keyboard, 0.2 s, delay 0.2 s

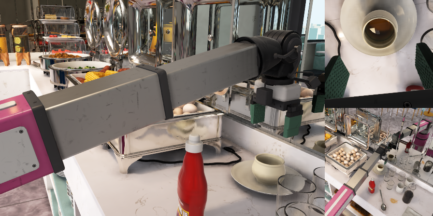R 270 235 700, 4 100 3, 45 1 -89, 94. Camera 392, 0 27 96, 100 -2 0

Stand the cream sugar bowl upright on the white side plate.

esc
